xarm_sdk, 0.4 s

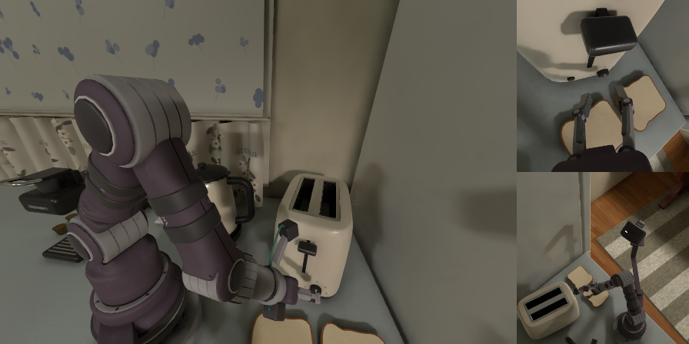R 234 -153 832, 64 -4 -77, 41 -82 39, 37. Camera 54 -265 1170, 54 74 -41, 81 -59 0
arm.set_servo_cartesian([233.6, -153.2, 832.1, 153.1, -30.4, 41.1])
arm.set_gripper_position(340)

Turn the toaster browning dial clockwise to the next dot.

arm.set_servo_cartesian([269.2, -155.1, 798.2, 143.0, -33.4, 53.8])
